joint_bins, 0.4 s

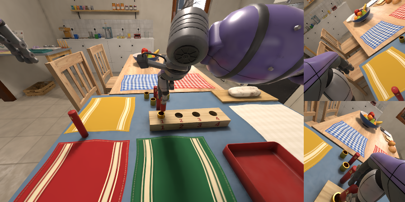R joints 144 36 -85 115 -111 89 -103, 552 -62 122, 1 0 -100, 100 1 1, 15, tips 15 30 124, 23 59 125, 6 60 125, -10 43 56. L joints 155 69 -67 110 90 -102 40, 486 302 267, 0 0 -100, -100 0 0, 96, tips 15 12 123, 21 -106 124, 4 -106 125, -13 -107 122. Torso joints 198. Base. Camera 236 -4 333, 82 -4 -57, -5 -100 0

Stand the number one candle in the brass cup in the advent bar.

126 125 127 129 125 128 132 1 128 128 128 128 128 128 128 128 128 128 128 128 128 128 128 128 128 128 128 255 128 128 128 128 128 128 128 128 128 128 128 128 128 128 128 128
